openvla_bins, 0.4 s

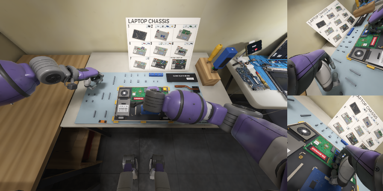R 45 26 558, 11 50 86, 3 -86 50, 13, tips 18 27 107, 18 65 107, 6 44 64, -10 42 57. L -250 -57 526, 0 50 87, -50 75 -43, 5, tips 18 -32 106, 18 -62 108, 7 -43 74, -10 -40 66. Base. Head 0 60. Camera 511, 0 -50 -87

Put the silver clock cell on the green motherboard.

128 131 127 128 128 128 41 128 128 128 128 128 128 128 128 128 128 128 128 128 128 128 128 128 128 13 128 128 128 128 128 128 128 128 128 128 128 128 128 128 128 128 128
